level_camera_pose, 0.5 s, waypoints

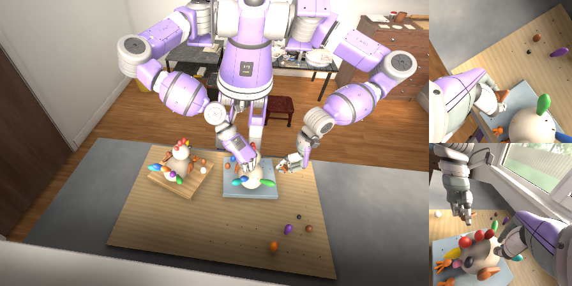R 116 597 468, 20 98 4, 60 -9 -79, 4, tips 15 33 125, 15 61 126, 7 44 75, -10 41 66. L 241 645 495, -77 64 -1, -64 -76 12, 0, tips 16 -37 123, 17 -57 124, 6 -45 62, -10 -43 56. Base. Camera 728, 0 72 70, 100 0 0
R529649367520598504560491421004t500500500i500500500m500500500r500500500 L560661374423564499436424512000t500500500i500500500m500500500r500500500 B500500500

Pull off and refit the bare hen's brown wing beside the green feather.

R529649367520598504560491420004 L565664372445583507423446534000t501489496i501510497m500500501
